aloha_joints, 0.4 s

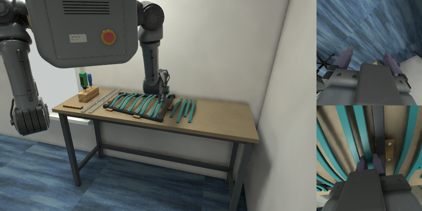R joints 9 5 31 78 2 -88 5, 425 -479 44, 0 0 -100, -61 -79 0, 24. L joints -29 -5 9 128 4 -99 -14, 259 294 133, 0 0 -100, 0 -100 0, 94. Torso joints 584. Base. Camera -797 54 641, 84 -34 -42, -38 -93 0
[-0.502, -0.080, 0.164, 2.236, 0.062, -1.729, -0.243, 1.00, 0.152, 0.087, 0.534, 1.354, 0.042, -1.530, 0.079, 0.26, 0.584, 0.000, 0.000, 0.000]

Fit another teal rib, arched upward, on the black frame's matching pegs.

[-0.502, -0.079, 0.163, 2.236, 0.062, -1.729, -0.242, 1.00, 0.146, 0.084, 0.535, 1.406, 0.042, -1.573, 0.078, 0.34, 0.584, 0.000, 0.000, 0.000]
